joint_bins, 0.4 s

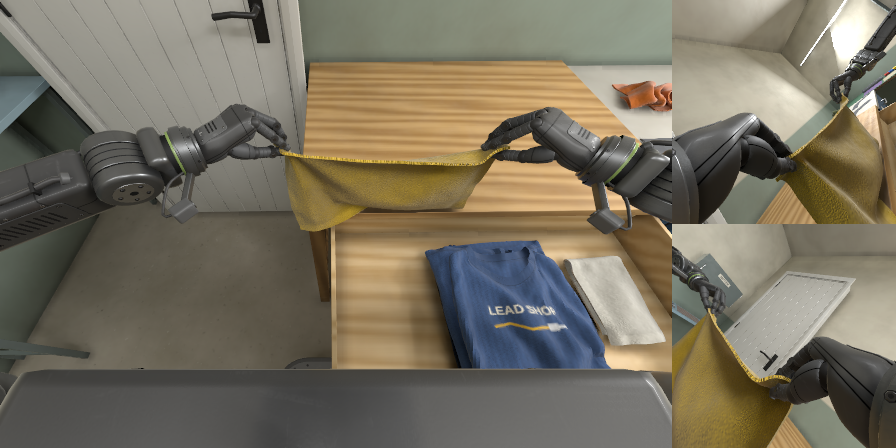R joints 47 100 -58 129 22 19 64, 440 -243 360, 50 55 -67, 45 50 74, 1, tips 13 29 106, 19 43 106, 2 42 107, -11 38 102, -24 40 92. L joints 66 73 -71 135 64 -7 19, 440 84 360, 39 -63 -67, -35 57 -75, 0, tips 12 -33 105, 17 -43 106, 4 -41 106, -11 -38 102, -23 -40 92. Torso joints 660. Base. Head 0 57. Camera 122 0 635, 54 0 -84, 0 -100 0

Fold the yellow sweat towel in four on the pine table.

123 131 139 128 122 129 141 1 128 128 128 128 128 128 128 128 128 128 128 128 128 128 128 154 131 109 128 157 130 108 0 128 128 128 128 128 128 128 128 128 128 128 128 128 128 128 128 128 128 128 128 128
